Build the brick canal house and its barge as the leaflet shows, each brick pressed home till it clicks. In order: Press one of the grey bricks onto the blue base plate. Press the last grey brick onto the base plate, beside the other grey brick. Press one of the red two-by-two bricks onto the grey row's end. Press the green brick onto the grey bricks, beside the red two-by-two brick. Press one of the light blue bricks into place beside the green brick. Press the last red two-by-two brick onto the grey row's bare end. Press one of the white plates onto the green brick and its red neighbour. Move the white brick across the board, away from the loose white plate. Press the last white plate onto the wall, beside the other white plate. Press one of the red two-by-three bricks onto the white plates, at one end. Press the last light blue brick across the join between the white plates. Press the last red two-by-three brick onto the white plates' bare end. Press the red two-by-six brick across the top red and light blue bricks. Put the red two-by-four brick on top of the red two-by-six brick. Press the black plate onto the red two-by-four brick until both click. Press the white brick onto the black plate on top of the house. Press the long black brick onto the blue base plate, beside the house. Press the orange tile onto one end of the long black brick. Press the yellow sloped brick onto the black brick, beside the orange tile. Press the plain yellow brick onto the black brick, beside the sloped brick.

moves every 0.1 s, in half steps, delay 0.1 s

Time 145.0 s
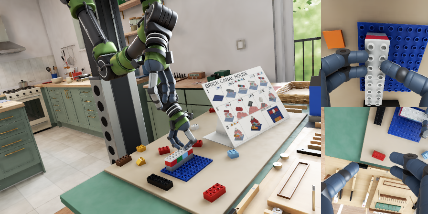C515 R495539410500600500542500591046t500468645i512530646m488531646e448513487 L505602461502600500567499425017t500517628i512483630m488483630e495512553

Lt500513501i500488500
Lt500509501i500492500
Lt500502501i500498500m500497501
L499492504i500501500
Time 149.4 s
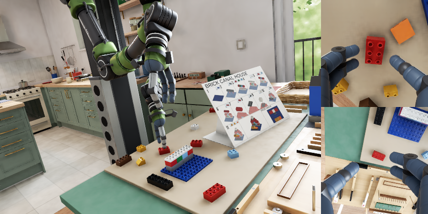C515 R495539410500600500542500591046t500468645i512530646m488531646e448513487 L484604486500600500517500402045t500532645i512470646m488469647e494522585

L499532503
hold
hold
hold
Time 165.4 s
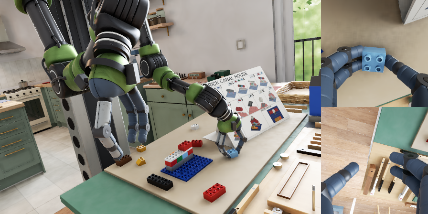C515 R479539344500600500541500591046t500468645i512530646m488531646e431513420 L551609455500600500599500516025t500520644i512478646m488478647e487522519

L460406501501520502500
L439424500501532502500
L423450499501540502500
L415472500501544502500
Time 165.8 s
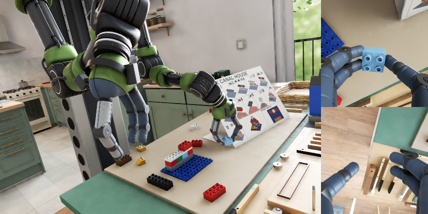C515 R479539344500600500541500591046t500468645i512530646m488531646e431513420 L545595455500600500600500507025t500520644i512478646m488478647e482523525

L413480501501546502500
L413484501501546504500
L413484501501546504500
L413484499501546504500
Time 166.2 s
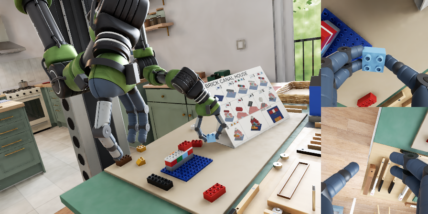C515 R478539344500600500541500591046t500468645i512530646m488531646e431513420 L530590455499600501598501479025t500520644i512478646m488478647e476523535

L411484499499546503500
L411484501499546503500i500520492
L413484501499546503500
L413488501499546504500
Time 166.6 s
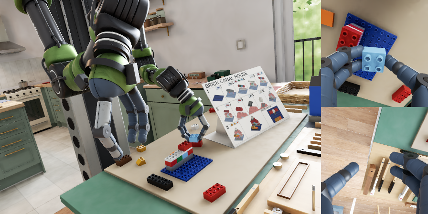C515 R478539344500600500541500591046t500468645i512530646m488531646e431513420 L515588454499600502588502453025t500520644i512478646m488478647e474522544

L417496499499544504500
L436516499501532504500
L458534502501520502500
L481530500t500477491
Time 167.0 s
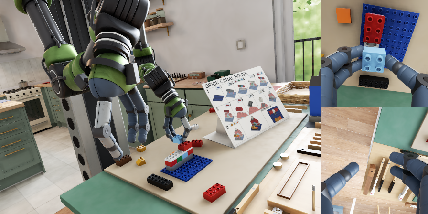C515 R478539344500600500541500591046t500468645i512530646m488531646e431513420 L501587454498600503573504432025t500520644i512478646m488478646e475522549

L492516501
hold
hold
hold
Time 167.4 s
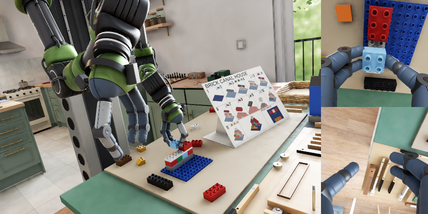C515 R479539344500600500541500591046t500468645i512530646m488531646e431513420 L498591454497600503570504429025t500521644i512478646m488478646e476522549

L504500505500502500500
L508502506497504499500
L508502506
L503504503
L501514502
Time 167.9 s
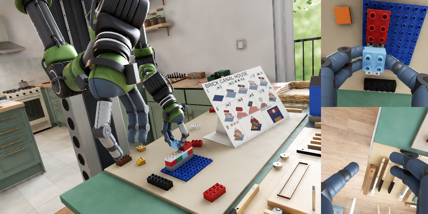C515 R478539344500600500541500591046t500468645i512530646m488531646e431513420 L500591454498600502569503428025t500521644i512478646m488478646e475521550

L499526503
L501526502
L500520500
L500512500
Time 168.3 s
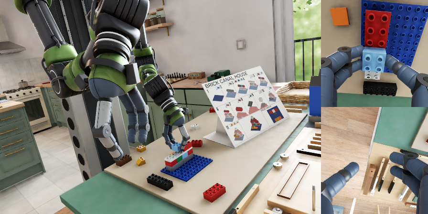C515 R478539344500600500541500591046t500468645i512530646m488531646e431513420 L500595455498600502569503428025t500521645i512478646m488478646e475521550

L500508500
L499504503
L499504504
L498502507
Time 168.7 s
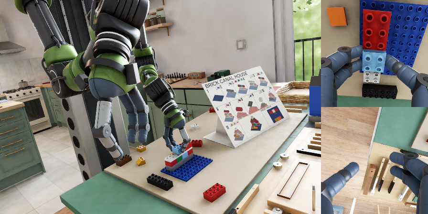C515 R479539344500600500541500591046t500468645i512530646m488531646e431513420 L500597454498600502569503428025t500521644i512478646m488478646e475522549

L498504507
L499512504
L499520503
L501524502
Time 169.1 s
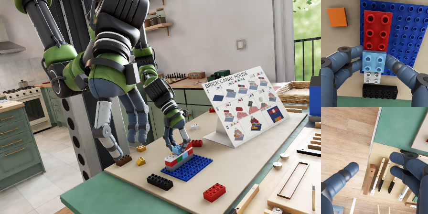C515 R478539344500600500541500591046t500468645i512530646m488531646e431513420 L500597455498600502569503428025t500521645i512478646m488478646e475521550

L499524503
L499524503t500476490i500518494m500520493
L499522503
L499512503
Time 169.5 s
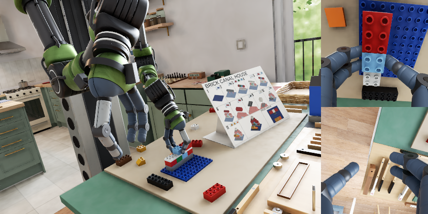C515 R478539344500600499541500591046t500468645i512530646m488531646e431513420 L500598455498600501569502428025t500520644i512478645m488478646e475521549

L499502504
L498500505502500499500
hold
hold
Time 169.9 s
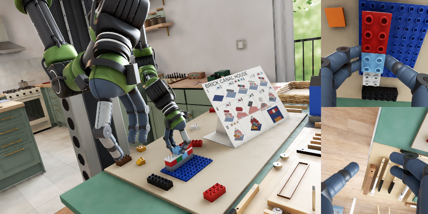C515 R479539344500600500541500591046t500468645i512530646m488531646e431513420 L500598454498600502569503428025t500519644i512477646m488477646e475522549

hold
Lt500488496i500510498m500511497
Lt500499500i500500501m500500501
Lt500501500i500498500m500498500
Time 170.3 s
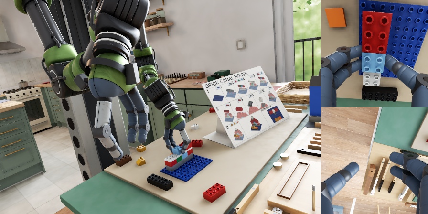C515 R478539344500600500541500591046t500468645i512530646m488531646e431513420 L500598455498600502569503428027t500521644i512476646m488477647e475522549

L499502503t500502500i500497500m500497500
Lt500503499i500496499m500496499
L499500503t500507500i500494500m500494500
Lt500509501i500496500
hold
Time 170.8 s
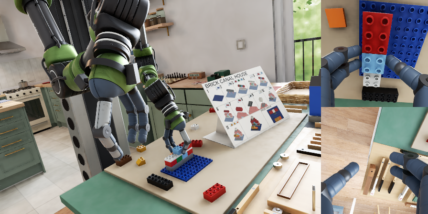C515 R479539344500600500541500591046t500468645i512530646m488531646e431513420 L500599455498600502569503428035t500525644i512472646m488473646e475522549

Lt500504501i500499501
Lm500499500
L501486504500494500500i500499500
L506464511500486500500
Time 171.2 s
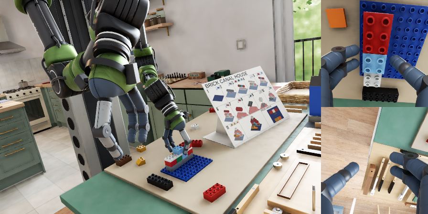C515 R478539344500600500541500591046t500468645i512530646m488531646e431513420 L500598455498600502569503428045t500532645i512470647m488470647e475522549

L510450522500468500500
L517452536499446498500
L523462547501428497500
L527470552501420497500
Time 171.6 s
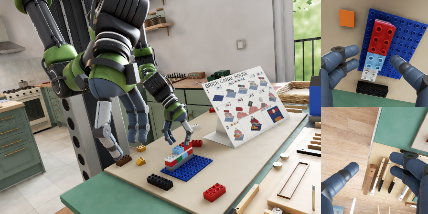C515 R478539344500600500541500591046t500468645i512530646m488531646e431513420 L502591459498600502583503445045t500532645i512469646m488469647e475521551

L529476551501418497500
L529482551501418497500
L527488552501418497500
L527494552501418497500
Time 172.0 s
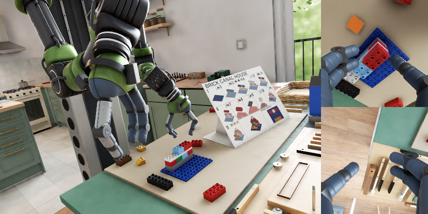C515 R479539344500600500541500591046t500468645i512530646m488531646e431513420 L507587468498600501600502492045t500532645i512469646m488469647e474521553

L527502552501418497500
L527510552501418497500
L527518552501418497500
L527524552501418497500
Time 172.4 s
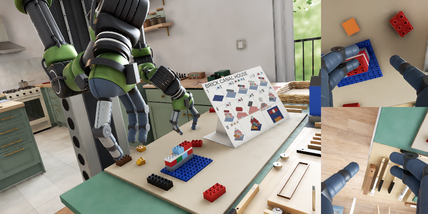C515 R479539344500600500541500591046t500468645i512530646m488531646e431513420 L512588477499600500591501541045t500532645i512469646m488469647e472521552

L527528552501420497500
L527530552499420498500
L525530548500426500500
L522526543500436500500
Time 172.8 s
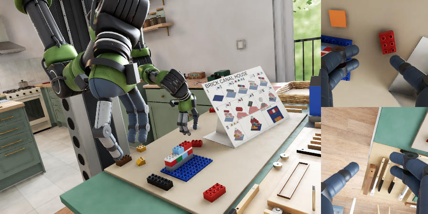C515 R479539344500600500541500591046t500468645i512530646m488531646e431513420 L517593486500600500561500579045t500532645i512469646m488469647e470521549

L515518531500454500500
L506508517500474500500
L502502506
hold
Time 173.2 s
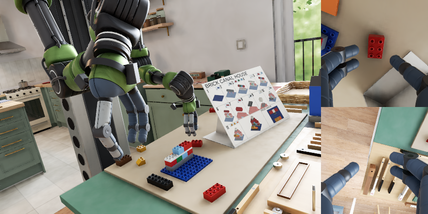C515 R479539344500600500541500591046t500468645i512530646m488531646e431513420 L520596490500600500538501593045t500532645i512469646m488469647e469522547

hold
L503532503
L506564504
L504582505
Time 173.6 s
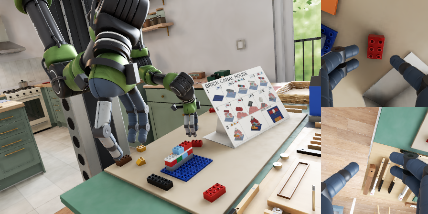C515 R478539344500600500541500591046t500468645i512530646m488531646e431513420 L520598491500600500538500593045t500532645i512469646m488469647e469522546

L501572504
L501546502499500498500
L499522503
hold
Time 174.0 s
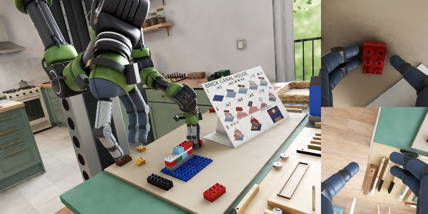C515 R479539344500600500541500591046t500468645i512530646m488531646e431513420 L521610491500600500538500593045t500532645i512469646m488469647e471522543

hold
hold
Lt500496500i500504500m500504500
Lt500495500m500505500
Li500504500m500505500
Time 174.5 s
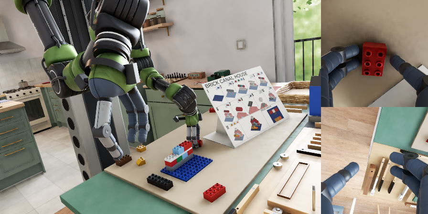C515 R478539344500600500541500591046t500468645i512530646m488531646e431513420 L521610491500600500538500593044t500531645i512470646m488470647e471522543

Lt500495500i500504500m500505500
Lt500495500i500504500m500505500
Lt500495500i500504500m500505500
Lt500495500i500504500m500505500
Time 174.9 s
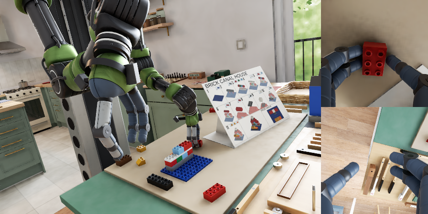C515 R479539344500600500541500591046t500468645i512530646m488531646e431513420 L521610491500600500538500593032t500525645i512475646m488476646e471522543

Lt500501500i500504500m500499500
Lt500496499i500502500m500504499
Lt500486495i500509497m500511496
Lt500476490i500516494m500518493
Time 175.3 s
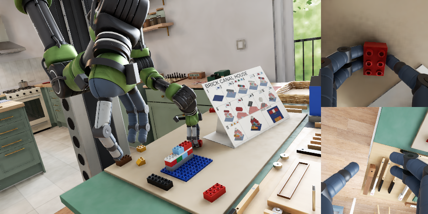C515 R479539344500600500541500591046t500468645i512530646m488531646e431513420 L521610491500600500538500593029t500524646i512477647m488477647e471522543

Lt500475489i500519493m500520493
Lm500520493
hold
L498494501
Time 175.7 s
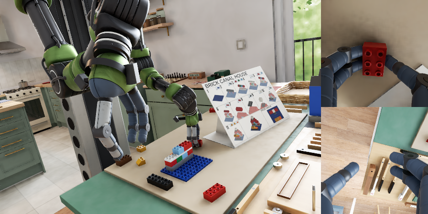C515 R479539344500600500541500591046t500468645i512530646m488531646e431513420 L521610491500600500538500593025t500521644i512478646m488478646e471522543

L496472495500506500500
L492446490500514500500
L482420472500536500500
L470408457503558501500
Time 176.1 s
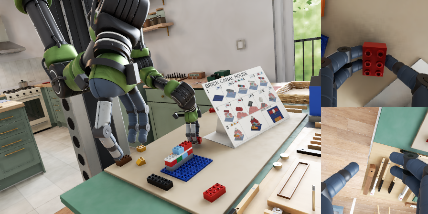C515 R479539344500600500541500591046t500468645i512530646m488531646e431513420 L520605490500600500542500591025t500521644i512478646m488478646e470522544

L461404444503576501500
L457408439501582502500
L457420437501584502500
L457432439499584503500
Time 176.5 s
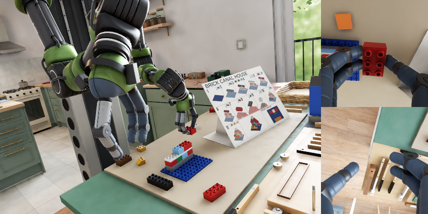C515 R478539344500600500541500591046t500468645i512530646m488531646e431513420 L513588480500600501577500563025t500521644i512478646m488478646e472521549

L457450439501584502500
L457466439499582503500
L459484438499582503500
L459500438499582504500
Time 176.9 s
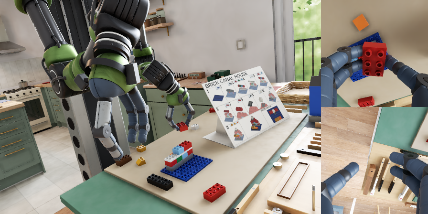C515 R479539344500600500541500591046t500468645i512530646m488531646e431513420 L506580469499600502598501517025t500521644i512478646m488478646e475521550

L459516438499584504500
L457528439499584503500
L457540439497584503500
L458546441497580503500
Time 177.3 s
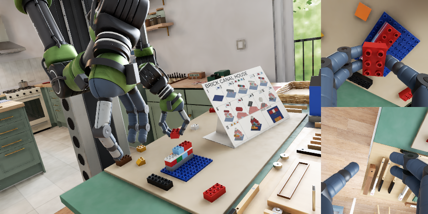C515 R479539344500600500541500591046t500468645i512530646m488531646e431513420 L499583457498600503594503467025t500521644i512478646m488478646e477522548

L463544447498572505500
L470536457497558503500
L483524474497536503500
hold
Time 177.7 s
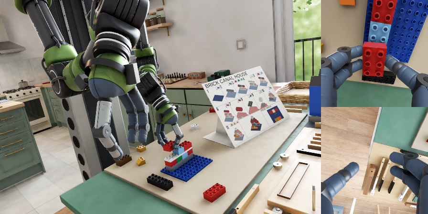C515 R478539344500600500541500591046t500468645i512530646m488531646e431513420 L493590448498600503573504431025t500521644i512478646m488478646e477522544

hold
hold
L499498503
hold
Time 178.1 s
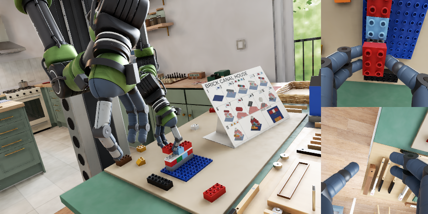C515 R478539344500600500541500591046t500468645i512530646m488531646e431513420 L492591447497600502570504429025t500521644i512478646m488478646e477522544

L499500503499502498500
L499506503499504498500
L499516503t500478491i500519493
L499526503
L501526502500502500500
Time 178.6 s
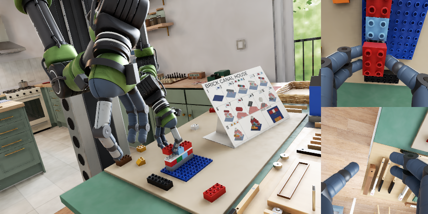C515 R478539344500600500541500591046t500468645i512530646m488531646e431513420 L492593447498600502569503427025t500521644i512478646m488478646e477522544

L501522502
L500514500
L500508500
L499504503
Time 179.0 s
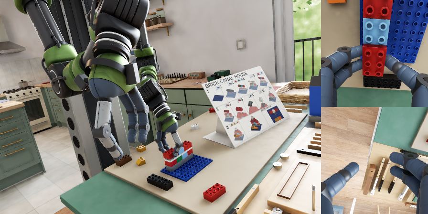C515 R479539344500600500541500591046t500468645i512530646m488531646e431513420 L493597447498600503568503427025t500521644i512478646m488478646e477523544

L499502504
L500504506
L500506506
L500514506
L499522504
L499530504
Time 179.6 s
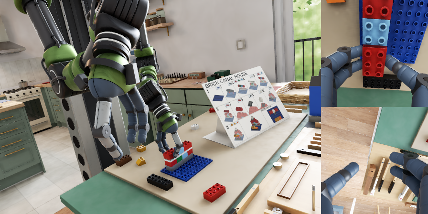C515 R478539344500600500541500591046t500468645i512530646m488531646e431513420 L493597447498600502568503427025t500521644i512478646m488478646e477522544

L499536504t500477490i500518494
hold
hold
L499502504
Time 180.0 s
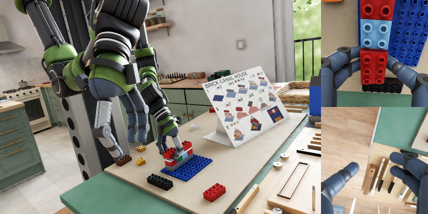C515 R478539344500600500541500591046t500468645i512530646m488531646e431513420 L493600447498600502568503427021t500517643i512478645m488479646e477523542

L498494507t500486495i500514496m500516495
L498496507t500492498i500510498m500511497
Lt500490497i500510497m500512496
hold
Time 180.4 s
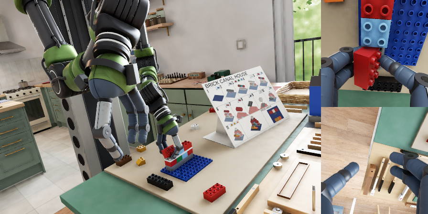C515 R479539344500600500541500591046t500468645i512530646m488531646e431513420 L493599447497600502568503427016t500514642i512481645m488481646e477523543

L499498504t500487495i500512496m500514495
Li500513496m500515495
Lt500486494i500514495
Lt500485494m500516494
